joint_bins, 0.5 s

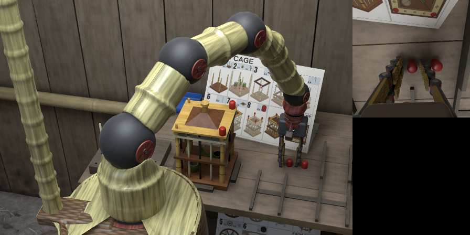R joints 32 56 27 62 0 35 -29, 612 -368 22, -1 1 -100, -7 -100 -1, 36. Torso joints 372. Base. Camera -889 -359 1261, 79 20 -58, 22 -97 -4

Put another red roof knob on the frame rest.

122 91 130 153 128 138 134 70 128 128 128 128
